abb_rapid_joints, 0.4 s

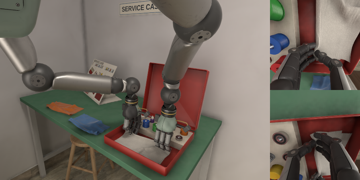R joints 68 7 -119 52 -53 1 -47, 555 -103 32, -2 -1 -100, -99 -15 2, 0, tips 0 -7 142, 23 5 145, 0 11 146, -23 8 146. L joints 15 -4 -19 69 -6 -84 33, 526 79 32, 1 0 -100, -99 -13 -1, 0, tips 0 7 143, 23 -6 146, 0 -10 147, -23 -5 145. Torso joints 924. Base. Camera 22 -434 481, 68 66 -31, 71 -71 2
T_ROB_R: MoveAbsJ [68.5,6.9,-119.4,52.0,-52.8,1.4,-47.4], vmax, fine, tool0;
T_ROB_R: g_MoveTo 0.0;
T_ROB_R: Set_thumb [0.0,-6.6,142.4];
T_ROB_R: Set_index [23.0,5.5,145.3];
T_ROB_R: Set_middle [0.0,10.6,146.3];
T_ROB_R: Set_ring [-23.0,7.9,145.7];
T_ROB_L: MoveAbsJ [14.8,-4.0,-18.8,69.3,-6.3,-83.6,33.1], vmax, fine, tool0;
T_ROB_L: g_MoveTo 0.0;
T_ROB_L: Set_thumb [0.0,7.3,143.3];
T_ROB_L: Set_index [23.0,-6.1,145.5];
T_ROB_L: Set_middle [0.0,-10.5,146.5];
T_ROB_L: Set_ring [-23.0,-5.1,145.2];
Set_torso [923.8];
Set_base [0.0,0.0,0.0];

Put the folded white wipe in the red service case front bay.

T_ROB_R: MoveAbsJ [68.4,7.4,-119.4,52.7,-52.6,1.0,-47.1], vmax, fine, tool0;
T_ROB_R: Set_thumb [0.0,-5.7,142.3];
T_ROB_R: Set_index [23.0,6.9,145.3];
T_ROB_R: Set_middle [0.0,7.6,145.2];
T_ROB_R: Set_ring [-23.0,6.9,145.4];
T_ROB_L: MoveAbsJ [14.5,-3.8,-18.9,69.6,-6.2,-83.6,33.2], vmax, fine, tool0;
T_ROB_L: Set_thumb [0.0,4.8,142.3];
T_ROB_L: Set_index [23.0,-5.3,145.4];
T_ROB_L: Set_middle [0.0,-6.5,145.5];
T_ROB_L: Set_ring [-23.0,-5.6,145.2];
Set_base [0.1,0.3,0.0];
